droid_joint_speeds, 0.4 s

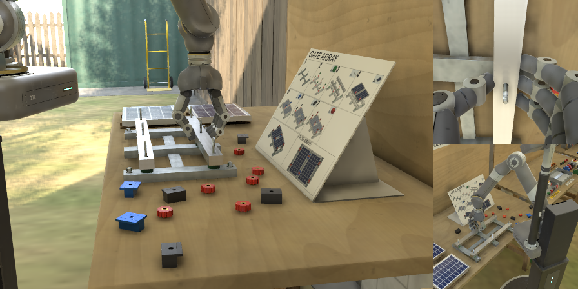R joints -28 33 18 118 -27 37 23, 402 330 56, 0 1 -100, 90 44 1, 26, tips 0 -26 175, 30 24 177, 0 24 178, -30 24 177. Torso joints 803. Base. Camera 798 -890 348, -27 93 -25, 96 28 -1

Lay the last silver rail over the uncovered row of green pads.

[0.00, 0.01, 0.00, 0.00, 0.00, 0.00, 0.00, 0.76, 0.000, -0.066, 0.019, 0.000, 0.042, 0.009, 0.000, 0.045, 0.011, 0.000, 0.042, 0.009, 0.000, 0.000, 0.000, 0.000]
